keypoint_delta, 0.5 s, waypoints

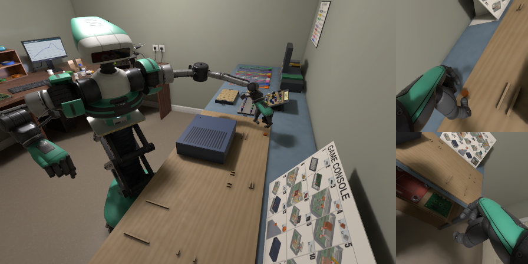R -459 488 484, 0 100 1, 91 1 -42, 21, tips 15 22 124, 15 72 125, 6 43 74, -10 40 66, -21 40 59. L 347 577 919, -1 100 -4, -61 3 79, 19, tips 17 -22 107, 17 -71 108, 7 -43 74, -10 -40 66, -22 -39 60. Base. Camera 644, -1 55 83, 100 1 0

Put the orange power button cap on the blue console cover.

R500500500496500502504500498t500500500i500500500m500500500r500501499l500500500 L524528493506500505503501514t500499500i500501500m500500501r500499500l501499499 B500500500
